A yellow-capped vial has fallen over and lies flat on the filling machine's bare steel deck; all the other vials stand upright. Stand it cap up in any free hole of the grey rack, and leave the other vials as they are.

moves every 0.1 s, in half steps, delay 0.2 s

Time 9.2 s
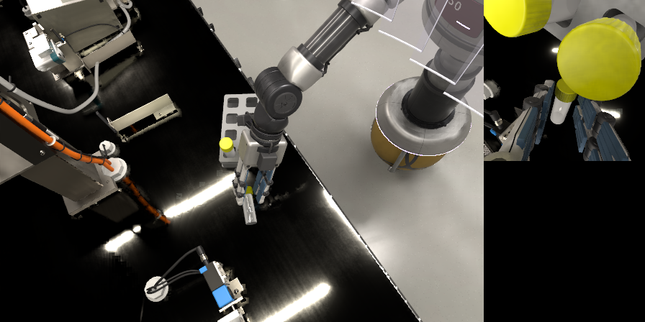C566 R479690314470584455590541516036e562605384

hold
hold
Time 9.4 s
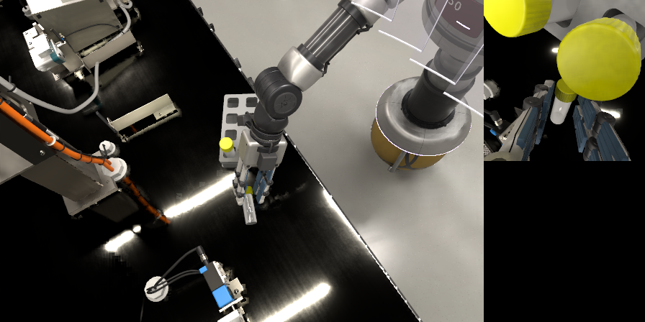C566 R479690314470584455590541516034e562605384

hold
hold
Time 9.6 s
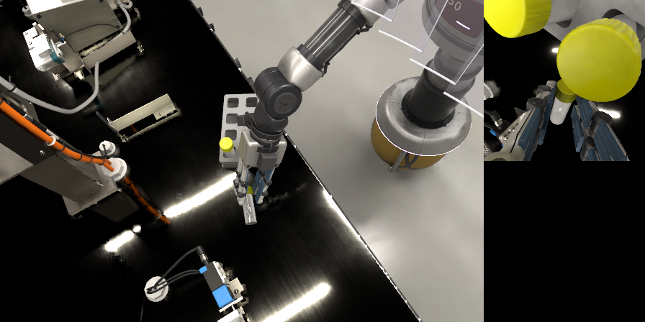C566 R479690314470584455590541516030e562605384

hold
hold
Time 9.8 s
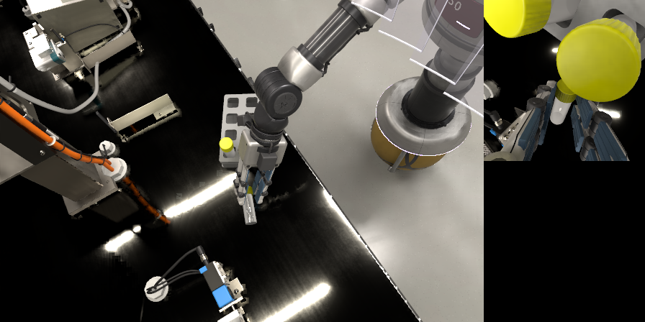C566 R479690314470584455590541516029e562605384

R500488500
R500472503
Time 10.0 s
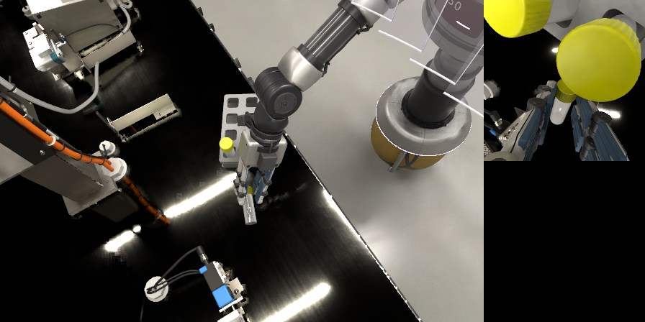C566 R479690314470584455590541516029e562605384

R499440507
R501418517501500501500
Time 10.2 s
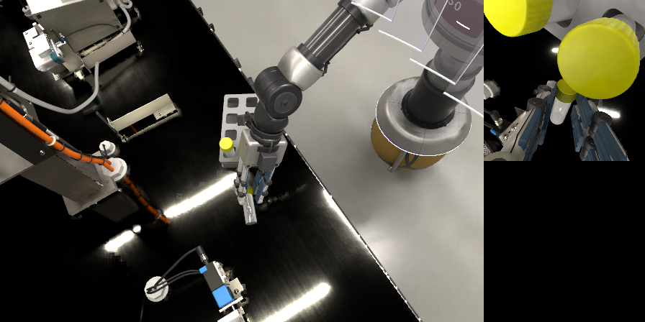C566 R479689314470584455590541516029e562604384

R503402530510500504500
R505404542519498503500
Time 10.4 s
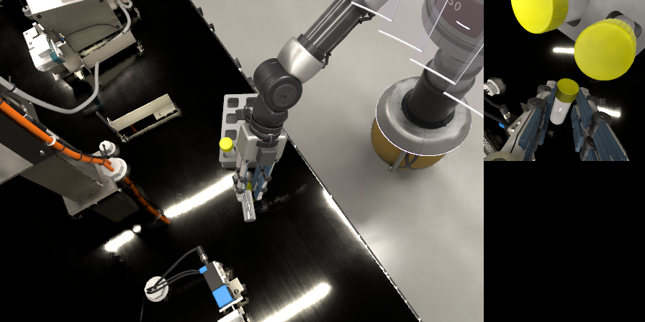C566 R479685314470584455590541516029e562598384

R508416548529496507500
R508434551536496508500
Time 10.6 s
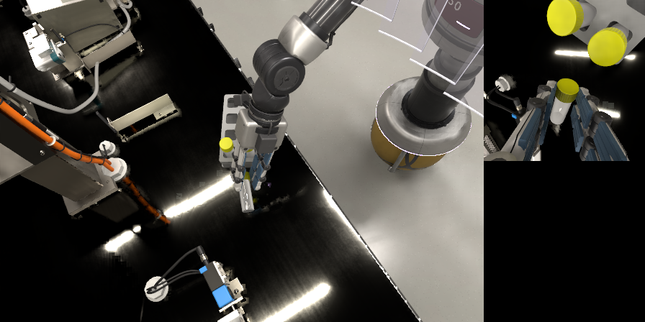C566 R480673318468585458589542517029e562586385

R508452548540496510500
R505462545540496510500
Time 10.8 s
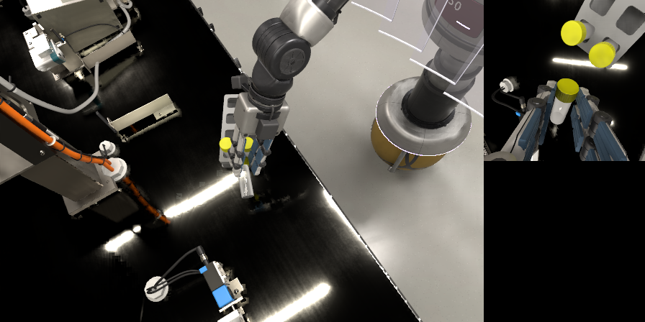C566 R480664323467588466588542523029e564577386

R503472544539496511500
R503476544539496511500
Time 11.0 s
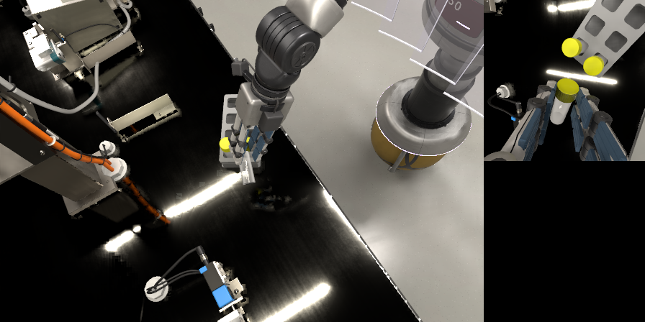C566 R481660328464591478586541530029e566571386

R506484544539496511500
R505488542539496511500
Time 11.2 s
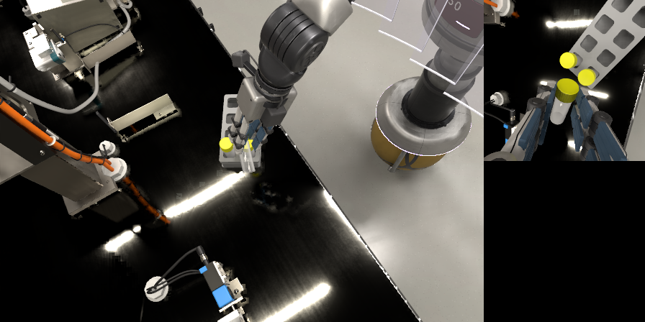C566 R482657332461592489584540537029e568569385

R505492542540496512500
R503492541540496512500
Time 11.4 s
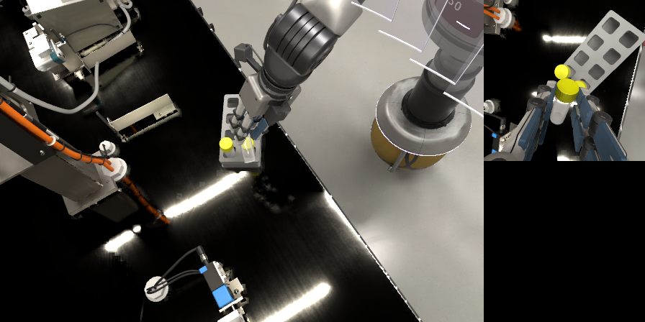C566 R483655337458591500582537543029e570567383

R503496541539496511500
R503500541539496511500
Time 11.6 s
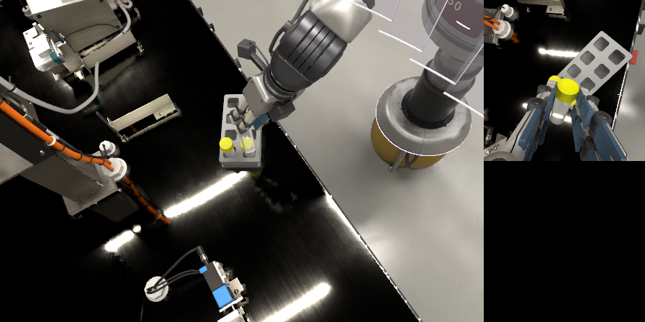C566 R483654341455588512580534549029e571567382

R505504542539496511500
R505506542539496511500
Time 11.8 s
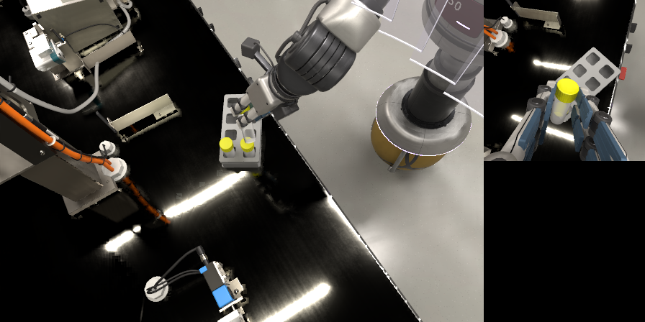C566 R483654345451584523578530555029e572568380

R505510542539496511500
R503512541539496511500
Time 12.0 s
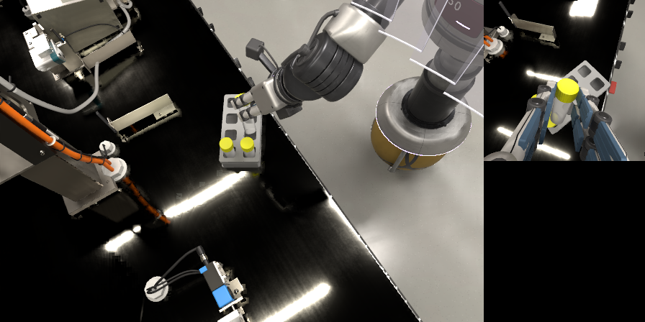C566 R484654348449580530576527559029e573569378

R503516541539496511500
R503520544537496513500
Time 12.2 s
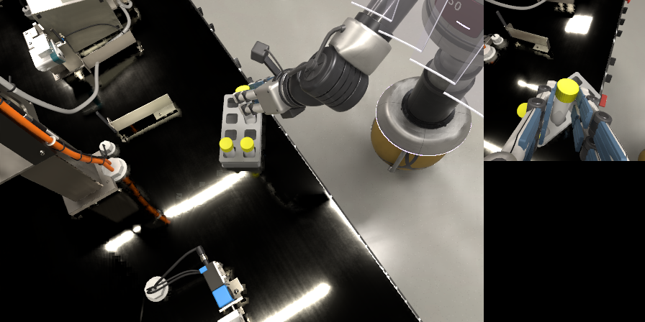C566 R484655354445572542574520564029e574571377

R503526547537496513500
R503532544536496511500
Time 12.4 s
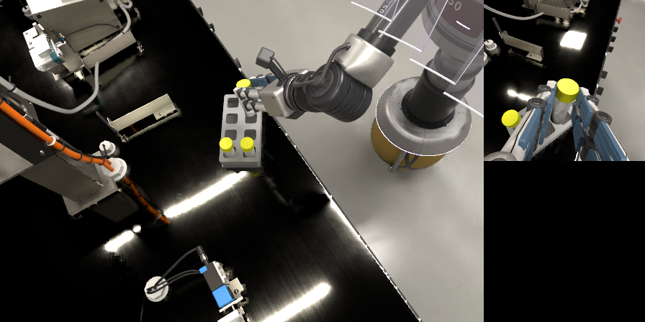C566 R485657358442564550573513567029e574574375

R504544537532496510500
R503550530526498507500
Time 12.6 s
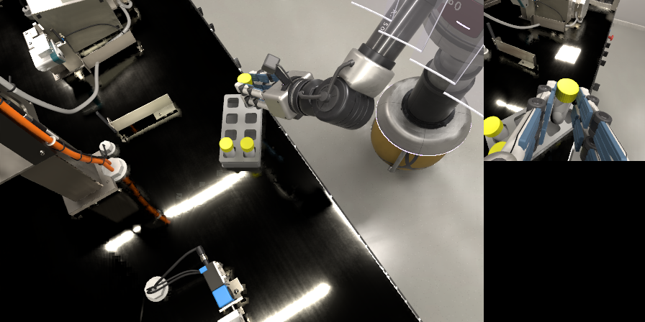C566 R485659362439556556572509569029e574577374

R502544518
R500530508504500501500
